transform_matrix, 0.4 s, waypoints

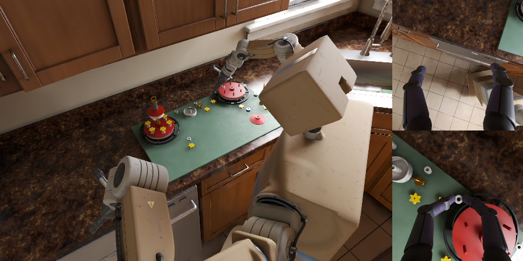R 544 -521 74, 47 4 -88, 9 -100 0, 12, tips 0 -12 146, 0 16 147. L 408 350 294, 46 -8 -88, -17 -98 0, 126, tips 0 75 146, 0 -74 147. Base. Camera 31 528 917, 37 -60 -70, -87 -49 -4
right matrix: 0.880 0.089 0.467 0.544 0.080 -0.996 0.039 -0.521 0.469 0.003 -0.883 0.074; gripper: 0.012; thumb: 0.000 -0.012 0.146; index: 0.000 0.016 0.147
left matrix: 0.868 -0.174 0.464 0.408 -0.154 -0.985 -0.081 0.350 0.471 -0.001 -0.882 0.294; gripper: 0.126; thumb: 0.000 0.075 0.146; index: 0.000 -0.074 0.147
base: 0.000 0.000 0.000

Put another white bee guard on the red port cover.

right matrix: 0.860 -0.231 0.455 0.455 -0.204 -0.973 -0.109 -0.541 0.468 0.001 -0.884 0.111; gripper: 0.000; thumb: 0.000 -0.004 0.143; index: 0.000 0.003 0.142
left matrix: 0.868 -0.174 0.465 0.407 -0.153 -0.985 -0.082 0.349 0.472 0.000 -0.882 0.295
